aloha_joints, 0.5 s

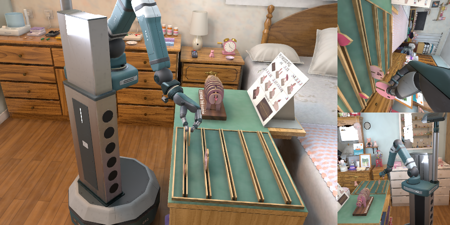R joints 97 30 126 -36 -64, -35 -560 156, -61 -49 -63, 63 -78 0, 1, tips 16 39 124, 21 56 125, 4 55 125. Torso joints 591. Base. Camera -751 -1067 706, 66 57 -49, 66 -75 3
[1.696, 0.531, 2.198, -0.633, -1.120, 0.01, 0.016, 0.039, 0.124, 0.021, 0.056, 0.125, 0.004, 0.055, 0.125, 0.591, 0.000, 0.000, 0.000]

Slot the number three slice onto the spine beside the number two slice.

[1.584, 0.528, 1.972, -0.414, -1.115, 0.00, 0.017, 0.055, 0.119, 0.020, 0.046, 0.122, 0.004, 0.049, 0.123, 0.591, 0.000, 0.000, 0.000]
